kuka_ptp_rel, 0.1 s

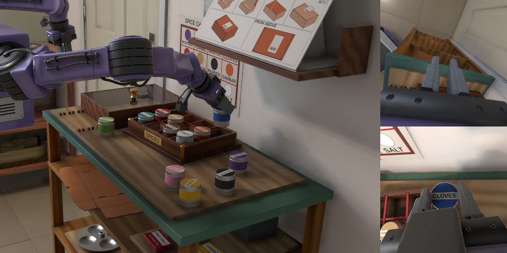R joints 121 59 49 102 -107 -43 67, 658 -305 984, 74 6 -67, 8 -100 0, 49. L joints 155 74 28 113 -56 -95 -26, 479 395 1004, 19 7 -98, 98 8 20, 18. Torso joints 728. Base. Camera -349 -1414 1466, 59 73 -35, 79 -61 5

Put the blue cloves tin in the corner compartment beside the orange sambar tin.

R: PTP_REL {A1 0.04, A2 -0.19, A3 -0.10, A4 -0.17, A5 0.16, A6 -0.03, A7 -0.22}
R: GRIP(40.2)
